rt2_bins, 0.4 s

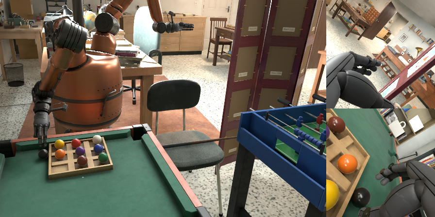R 197 -492 806, 13 -27 -95, 62 -73 29, 53, tips 12 7 104, 20 72 106, 6 72 105, -8 34 55. L 386 569 1165, 96 26 2, 26 -96 8, 81, tips 13 10 103, 18 -89 104, 3 -89 105, -11 -90 102. Camera 982 -1156 1359, -37 84 -39, 91 42 5

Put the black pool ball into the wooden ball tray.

0 131 123 108 128 128 128 90 128 128 128 128 128 128 128 128 128 128 128 128 128 128 128 128 128 128 0 128 128 128 128 128 128 128 128 128 128 128 128
